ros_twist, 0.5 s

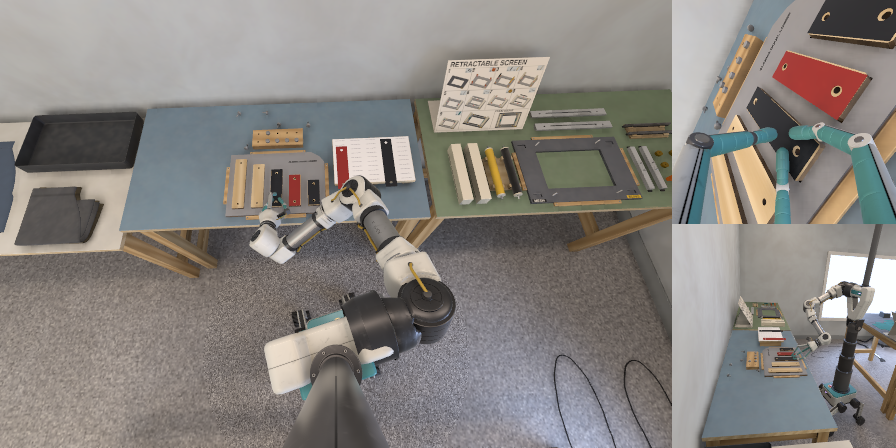R 620 58 36, 80 -22 -56, -54 15 -83, 18, tips 0 -16 199, 14 6 199, -14 6 199. Base. Camera 30 -21 1134, 34 -11 -93, -30 -95 0

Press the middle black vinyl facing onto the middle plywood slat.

twist: {linear: {x: -0.009, y: 0.001, z: 0.002}, angular: {x: 0.00, y: 0.00, z: 0.00}}
gripper: {position: 0.026}
thumb: {thumb_x: 0.000, thumb_y: -0.004, thumb_z: 0.000}
index: {index_x: 0.004, index_y: 0.009, index_z: 0.000}
middle: {middle_x: -0.003, middle_y: 0.008, middle_z: 0.001}
cmd_vel: {linear: {x: 0.000, y: 0.000}, angular: {z: 0.000}}
